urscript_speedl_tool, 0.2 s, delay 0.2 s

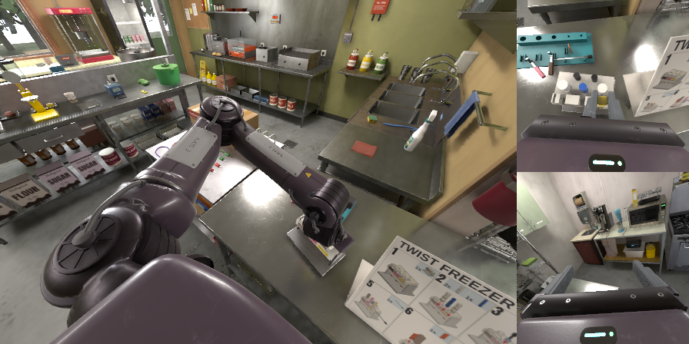R 537 164 -462, 95 26 -17, -23 24 -94, 110. L 244 513 260, 50 79 34, 56 0 -83, 18. Base. Head 40 44. Camera 757, 0 69 72, 100 0 0

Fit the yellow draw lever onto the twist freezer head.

speedl(in_tool([0.001, 0.003, -0.001, 0.00, 0.00, 0.00]), a=5) # right
rq_move(0) # right
speedl(in_tool([-0.001, 0.000, -0.005, 0.00, 0.00, 0.00]), a=5) # left
rq_move(235) # left
set_base([0.000, 0.000, 0.00])
set_head([0.00, 0.00])
